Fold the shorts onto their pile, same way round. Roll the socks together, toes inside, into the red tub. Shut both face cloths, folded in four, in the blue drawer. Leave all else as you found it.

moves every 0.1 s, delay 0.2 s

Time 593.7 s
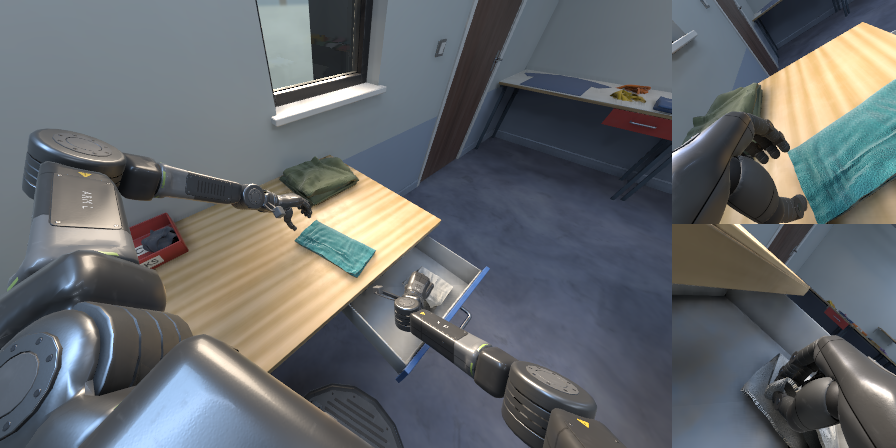C546 R570687351524591535550457575001t516545621i521561625m504560624r487558621l473560609e579611258 L469638387521598505437517424052t515487624i521420625m504420625r487420621l473417609e402547322 E528545

R502493501i500481493m501492497l500498500
R502492502500498501500
R502490503499498500500
R503488504499498500500r500499500
R503486505t502525486
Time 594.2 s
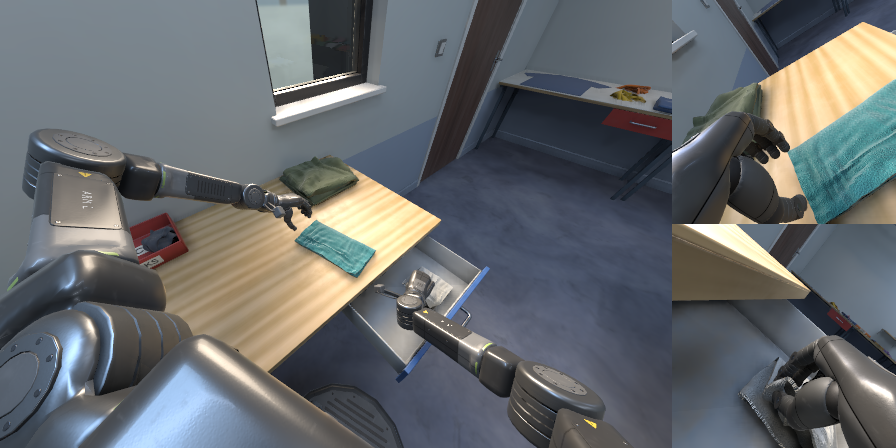C546 R570685352522591536549458577000t517545622i522561625m504559624r487556622l473557609e582610258 L469638387521598505437517424052t515487624i521420625m504420625r487420621l473417609e402547322 E528545

R502488504500499500500
R501493501500499500500
R501497500
hold
hold
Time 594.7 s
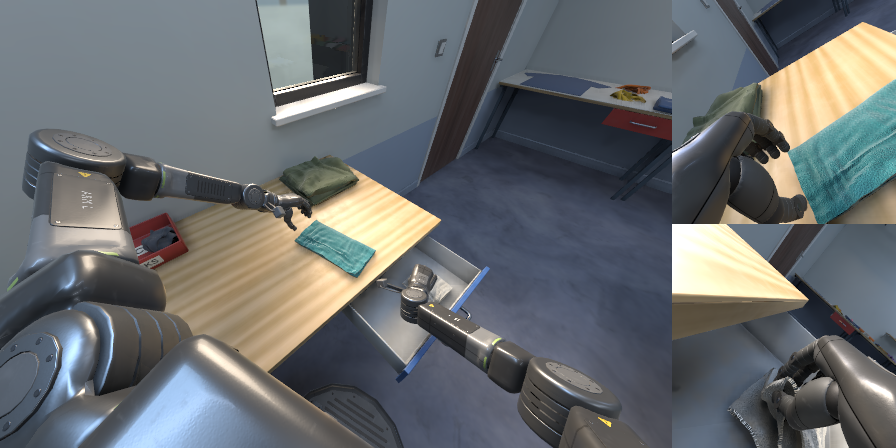C546 R571680354521591535547459578000t517545622i522560625m504559625r487555622l473557609e585607258 L469638387521598505437517424052t515487624i521420625m504420625r487420621l473417609e402547322 E528545

hold
R498499503500498501500
R496499507500496501500
R496500509500495500500
R496501508499495500500
R496502507499495500500
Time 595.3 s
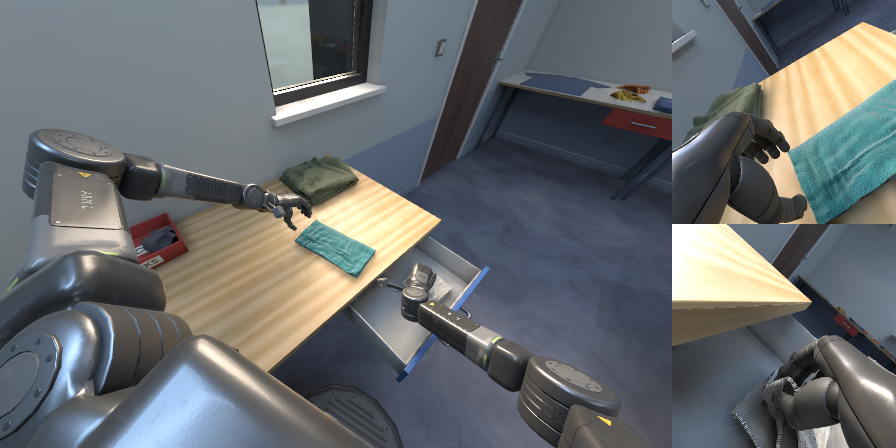C546 R570680356519591536545459580000t517545622i522560625m504559624r487555622l473557609e584607259 L469638387521598505437517424052t515487624i521420625m504420625r487420621l473417609e402547322 E528545

R497502506500495500500
R499503503500495500500
R499503501500496501500
R500503500500497501500
R500504499
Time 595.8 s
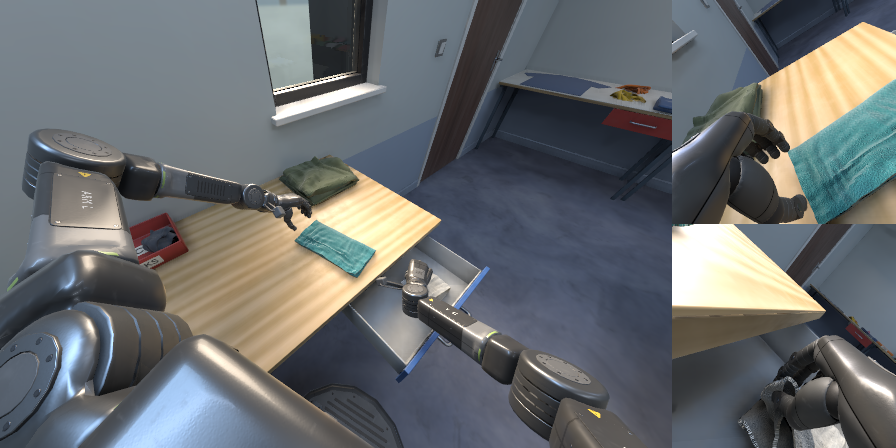C546 R568682360516592536537460584000t517545622i522560625m504559624r487555622l473557609e582606261 L469638387521598505437517424052t515487624i521420625m504420625r487420621l473417609e402547322 E528545

R500505499500500500500e494499503
R500506498
R499506498
R500507497
R500504498
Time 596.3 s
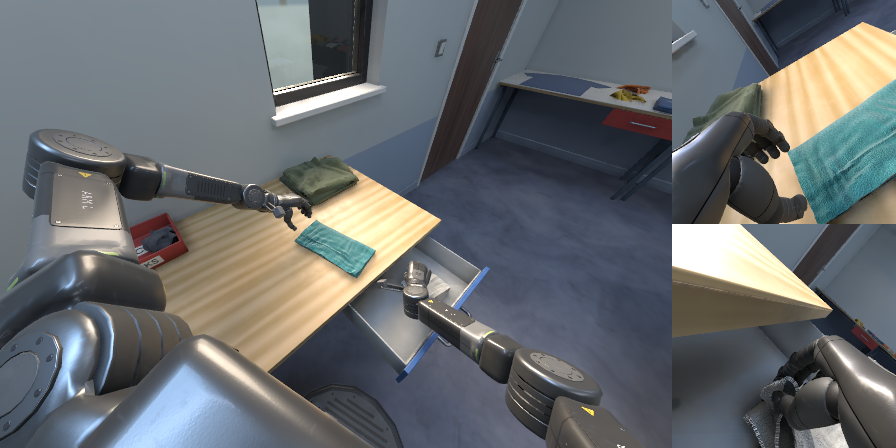C546 R568685360515592537536460585000t517545622i522560625m504559624r487555622l473557609e580606262 L469638387521598505437517424052t515487624i521420625m504420625r487420621l473417609e402547322 E528545

hold
hold
hold
R502499499495500502500t502522489i498483494
R503498498491500503500t501518492i498486495m500494498
R503497498489500504500t500512495i499489496m500496498
